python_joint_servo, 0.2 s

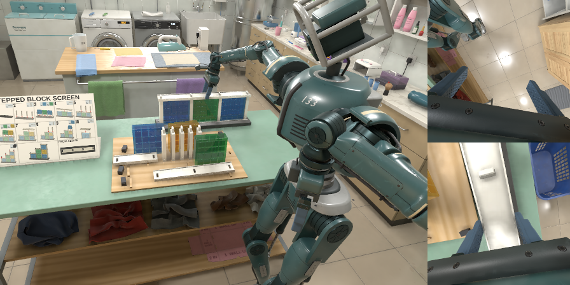R joints 71 103 -100 55 -56 61 -59, 213 -768 189, 24 1 -97, 3 -100 0, 58. L joints 123 89 -95 144 -65 106 -156, 238 302 373, 0 -1 -100, 57 82 -1, 110. Torso joints 482. Base. Camera 588 738 855, -24 -81 -53, -97 24 7
right.servo_j([1.231, 1.796, -1.743, 0.968, -0.982, 1.071, -1.029])
right.gripper.move(0.058)
left.servo_j([2.154, 1.548, -1.651, 2.509, -1.142, 1.844, -2.721])
left.gripper.move(0.110)
torso.move(0.482)
base.move(0.000, 0.000, 0.000)

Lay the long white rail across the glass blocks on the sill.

right.servo_j([1.231, 1.792, -1.749, 0.963, -0.977, 1.069, -1.032])
right.gripper.move(0.070)
